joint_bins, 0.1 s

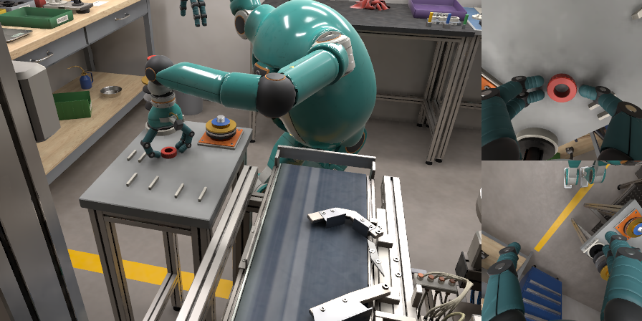R joints 27 145 38 114 -29 90 141, 317 -194 272, 0 0 -100, 0 100 0, 126, tips 0 -75 146, 12 74 147, -12 74 147. L joints 106 57 -69 95 -89 91 66, 541 145 6, -1 0 -100, 100 9 -1, 48, tips 0 33 132, 12 -32 133, -12 -32 133. Torso joints 380. Base. Camera 831 1094 597, -40 -74 -53, -88 47 0

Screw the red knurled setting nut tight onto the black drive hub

128 128 128 128 128 128 128 255 128 128 128 128 128 128 128 128 128 128 128 128 128 128 128 128 91 128 127 127 128 129 128 128 129 127 128 128 128 128
